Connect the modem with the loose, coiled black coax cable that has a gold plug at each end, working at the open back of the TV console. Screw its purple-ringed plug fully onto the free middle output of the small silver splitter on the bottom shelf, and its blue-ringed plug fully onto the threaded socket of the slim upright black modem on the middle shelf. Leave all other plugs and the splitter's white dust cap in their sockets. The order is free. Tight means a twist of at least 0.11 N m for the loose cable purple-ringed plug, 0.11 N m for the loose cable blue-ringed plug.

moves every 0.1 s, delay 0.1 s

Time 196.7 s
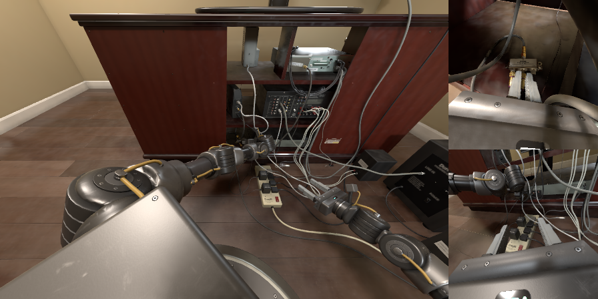C541 R582628349458524588590499543060e620601227 L530648444459555573591525533010e495599356 E545541

hold
R499503501 L501508495497497507500
L497507494
R499501500 L494506496
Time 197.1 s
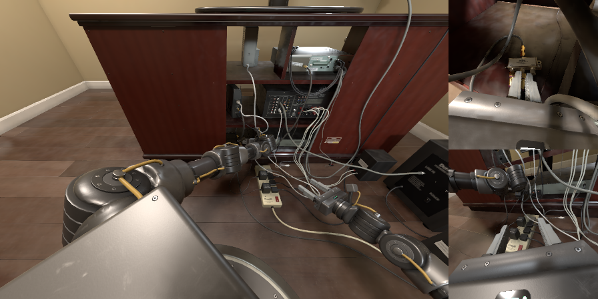C541 R579631345457524587590500544060e618604222 L527651439457554572590527534010e497600349 E545541

hold
L495506497499498505500
R500501501
hold
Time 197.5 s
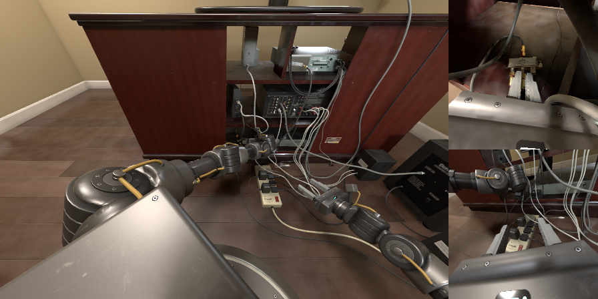C541 R579631344457524587590500544060e618604222 L527651439456554571590528535010e497600349 E545541

hold
L496505496499499501500
L496504494500500497500
L499499493503501491500
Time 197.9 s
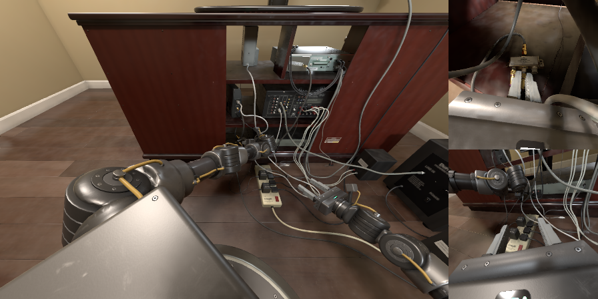C541 R579631344457524587590500544060e617604222 L526651438455555571590528535010e496600349 E545541

L500496493504503486500
L501496493504504484500
L500496494504504483500
L501497494504503483500
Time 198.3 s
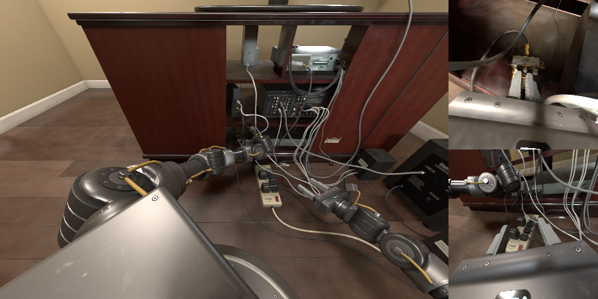C541 R579631344457524587590500544060e617603222 L526650435469558575594510532010e482607351 E545541

L500497495504503483500
L500497496503502486500
L499498497502502490500e481507499
L500498498501501494500
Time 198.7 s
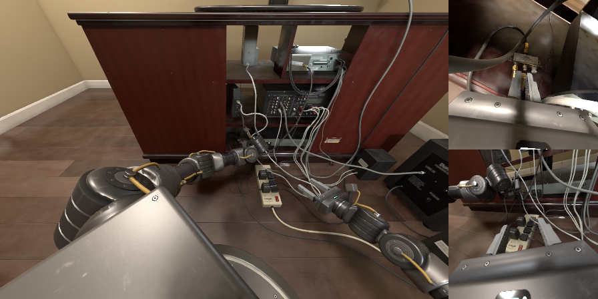C541 R579631344457524587590500544060e617603222 L526649433484560579595489528010e470612351 E545541

hold
L500500500
hold
hold
L502500501
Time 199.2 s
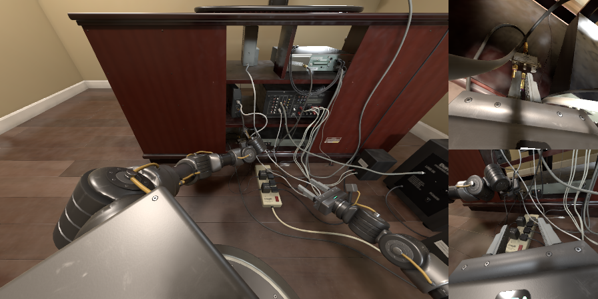C541 R579631344457524587590500544060e617604222 L526649432486560579595486528010e467613351 E545541

L504500502
L505502503
L504503504501500501500
L502505504502501501500
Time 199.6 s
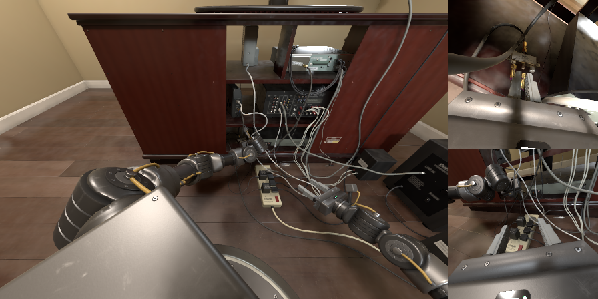C541 R579631344457524587590500544060e617604222 L527649433486560579595486528010e469613351 E545541

L500505503
L497505502501503500500
L496503501501505500500
L494502500501506500500
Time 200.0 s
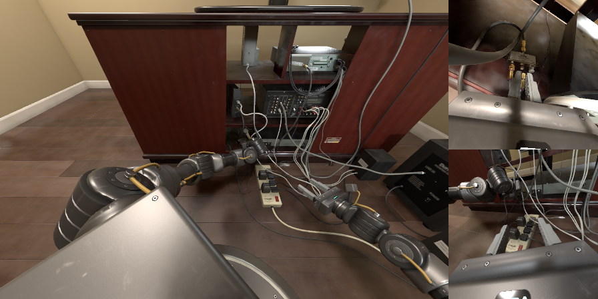C541 R579631344457524587590500544060e617604222 L527651434487558580596486526010e469613350 E545541

L494501499500506500500
L494501499500506501500
L495500500500506501500
L496500500501505500500
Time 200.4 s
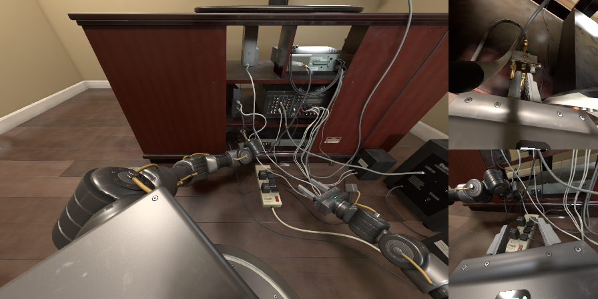C541 R579631344457524587590500544060e617604222 L526651434493558581597485519010e463615350 E545541

L497500500
L498502500500502500500
hold
hold
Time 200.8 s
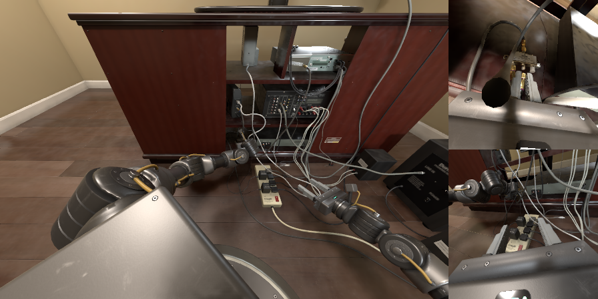C541 R586630343458524587590500543060e624603220 L533650433498557582598485512010e467615350 E545541

hold
L499502501500498501500
L499502501501496502500
L500502502501494503500
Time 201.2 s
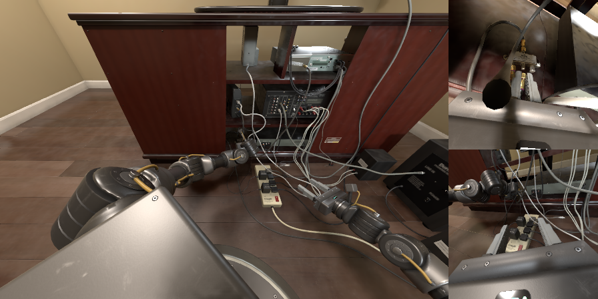C541 R586630343458524587590500543060e624603220 L533650433498557582598486512010e467615350 E545541

L501502502501494503500
L501502502501493503500
L500501503501493503500
L500501503501494502500
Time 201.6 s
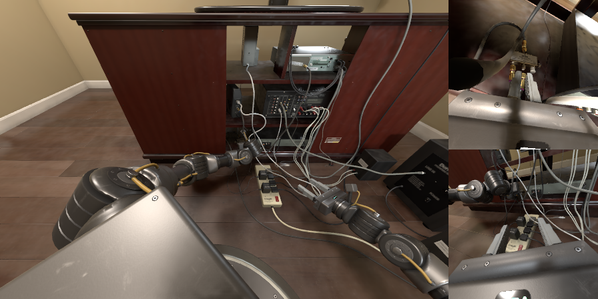C541 R579631344457524587590500544060e617604222 L525652435489556582597489520010e465614351 E545541

L500501502501496501500
L500501501501498501500
hold
hold
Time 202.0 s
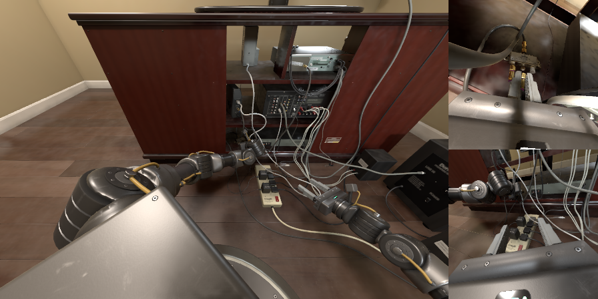C541 R587630343458524587590500543060e624603220 L533651435484555582596491525010e477612351 E545541

L500501500497499501500
L500500500494500501500
L500500501491500501500
L500500501490500501500
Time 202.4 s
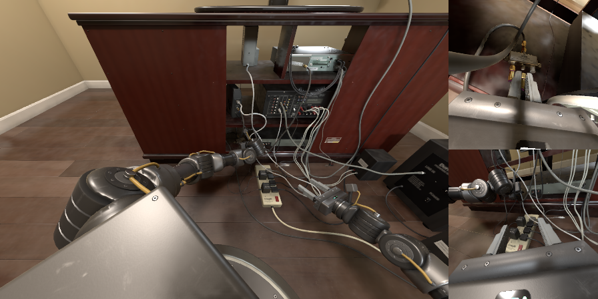C541 R579631344457524587590500544060e617604222 L525652435482558580596492527010e470612351 E545541

L500499500489500501500
L500499500489500501500
L499499500491501501500
L498499500494502501500
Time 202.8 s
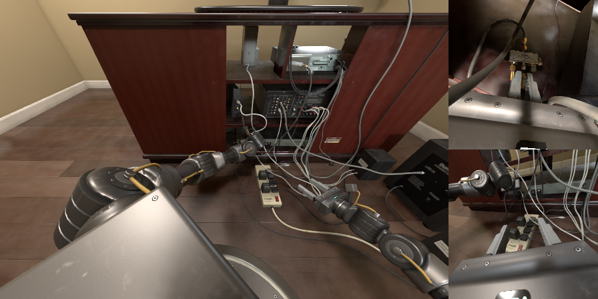C541 R579631344457524587590500544060e617604222 L524652436482568571596497527010e473612350 E545541

L496499500497503501500
L495499500499504500500
L495499500500505500500
L495500500500505500500
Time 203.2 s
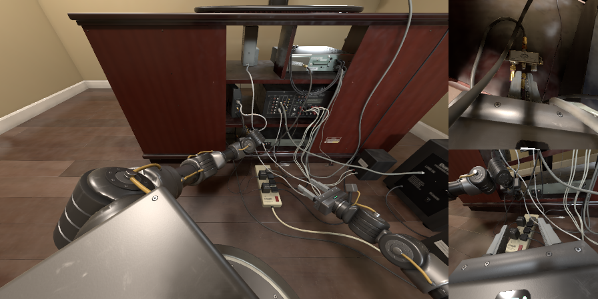C541 R579631344457524587590500544060e617604222 L523652435484572568597500523010e471613350 E545541

L495500499499504500500
L495500500500504500500
L496500500500504500500
L497501500
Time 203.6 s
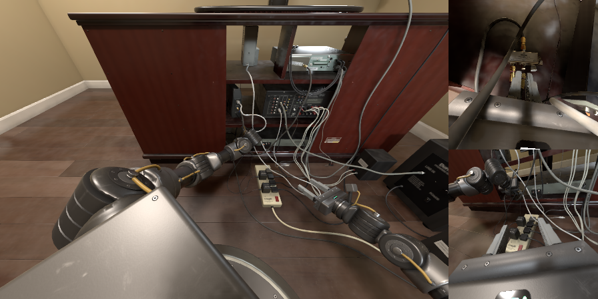C541 R579631344457524587590500544060e617604222 L521652435488572569599500517010e467615349 E545541

hold
hold
hold
hold
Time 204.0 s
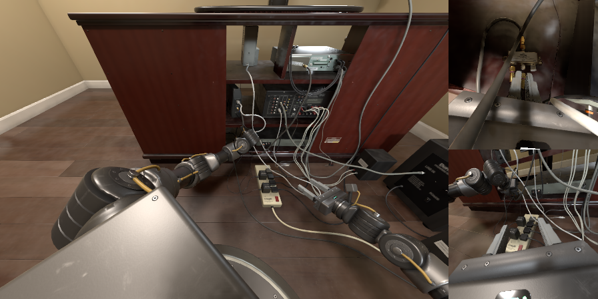C541 R579631344457524587590500544060e617604222 L521652435490572569599500515010e466616349 E545541

L500499500500498499500
L500499500500495499500
L500498500501492499500
L500498501501490498500
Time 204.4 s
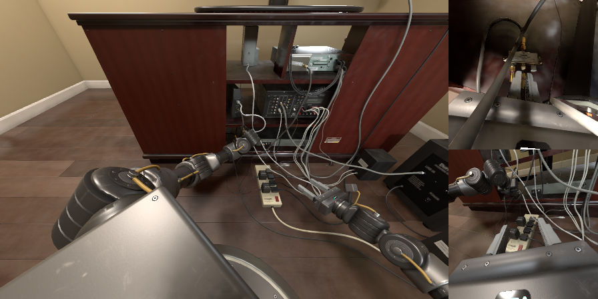C541 R579631344457524587590500544060e617604222 L521652435488572569598499519010e466616349 E545541

L500497501501489498500
L500498501502489498500
L501498501504491498500
L500500501505493498500
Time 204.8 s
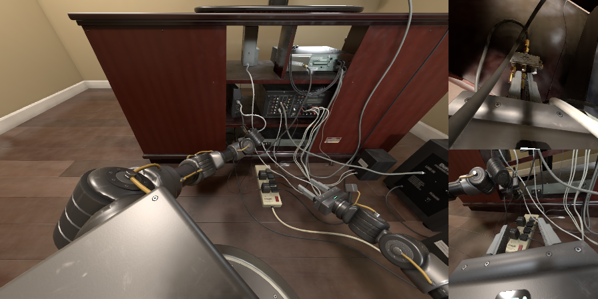C541 R579631344457524587590500544060e617604222 L521651436481571568595496531010e471613350 E545541

L500501501507496498500
L500502501509498499500
L499503501509499499500
L499502501508499500500
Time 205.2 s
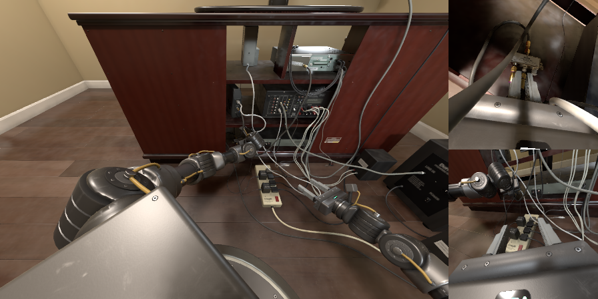C541 R579631344457524587590500544060e617604222 L521652436478564574593490537010e471612351 E545541

hold
hold
L500500500500500500500
hold
hold
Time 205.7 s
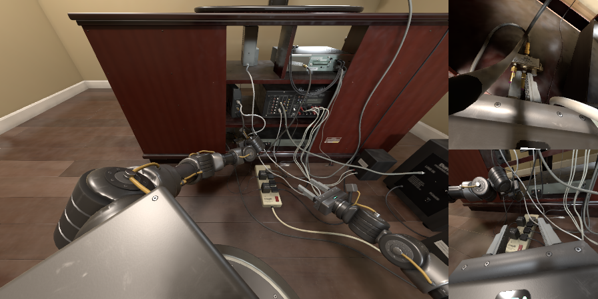C541 R579631344457524587590500544060e617604222 L521652436477560577592488537010e470612351 E545541

L500501500502499502500
L501502501504497504500
L501502501505496505500
L500501502504497505500
L500500501503498503500
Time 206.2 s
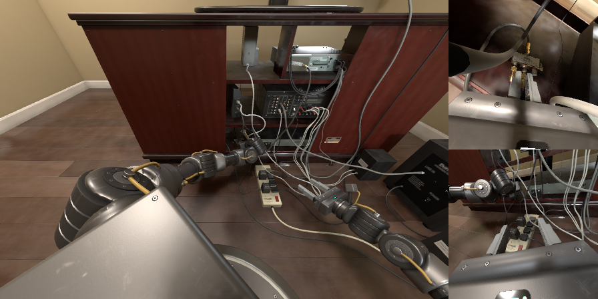C541 R586630343458524587590500543060e624603220 L529651436474556579592489538010e481610351 E545541

hold
hold
hold
L500501501501499501500
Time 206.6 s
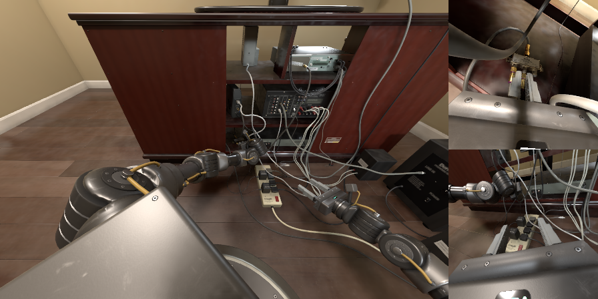C541 R586630343458524587590500543060e624603220 L529651436471553580591491539010e483609351 E545541

L500501502502498502500
hold
L500500502
L499500502501500500500
